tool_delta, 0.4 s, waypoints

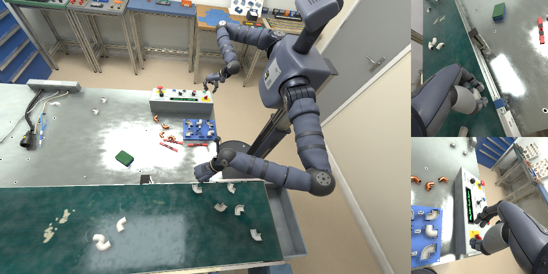R 124 736 856, 1 100 -2, -90 1 44, 31, tips 15 24 125, 24 70 126, 7 70 125, -10 40 66, -21 40 59. L 92 787 308, 19 98 6, 97 -20 17, 5, tips 15 -33 124, 15 -61 125, 6 -44 74, -9 -40 66, -21 -39 60. Base. Camera 1011, 11 83 55, 99 -13 0

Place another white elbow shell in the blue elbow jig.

R500499499500500500501t500500500i500500500m500500500r500500500l499500499 L428535506499503483501i500500500m500500500r500500499l500500500 B500500500
